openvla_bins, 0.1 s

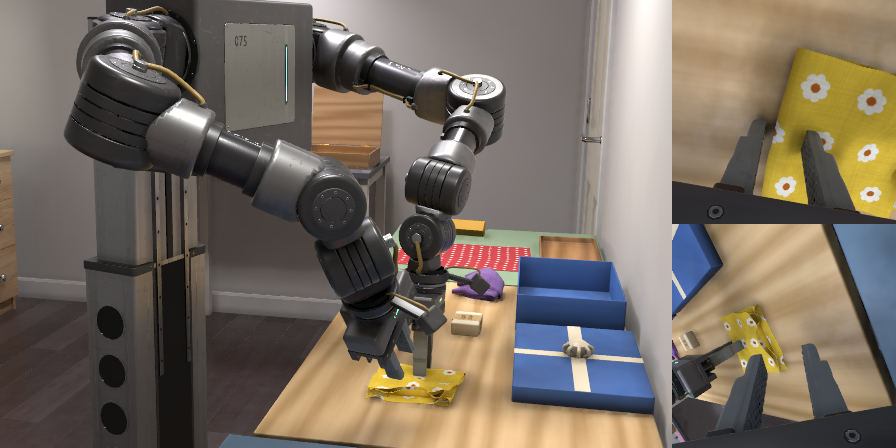R 81 171 1177, 29 64 71, -36 76 -54, 30. L 136 222 1453, -2 99 16, -28 14 -95, 31. Base. Camera 523, 1 -98 -20

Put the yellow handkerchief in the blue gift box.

128 128 128 128 128 128 70 128 128 126 128 128 128 39 128 128 128
